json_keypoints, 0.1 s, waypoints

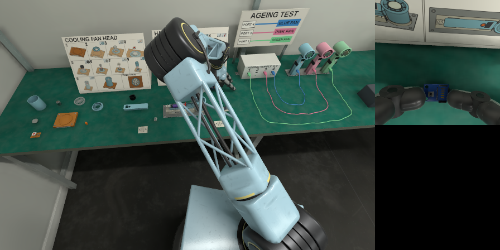R 804 206 23, 15 -1 -99, 27 -96 5, 24, tips 0 -26 158, 30 111 167, 0 21 160, -30 116 164. Camera 10 216 797, 54 10 -83, 18 -98 0
{"arm": {"points": [786.4, 207.6, 142.1, 798.4, 227.1, 22.2, 810.1, 184.7, 24.6], "thumb": [0.0, -26.0, 157.8], "index": [30.3, 110.8, 167.5], "middle": [0.0, 21.3, 159.9], "ring": [-30.3, 116.5, 164.1]}}

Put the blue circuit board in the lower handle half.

{"arm": {"points": [785.5, 206.7, 153.3, 799.8, 219.5, 33.9, 807.6, 191.5, 35.4], "thumb": [0.0, -23.9, 156.9], "index": [30.3, 111.1, 167.4], "middle": [0.0, 18.7, 159.1], "ring": [-30.3, 116.8, 164.0]}}
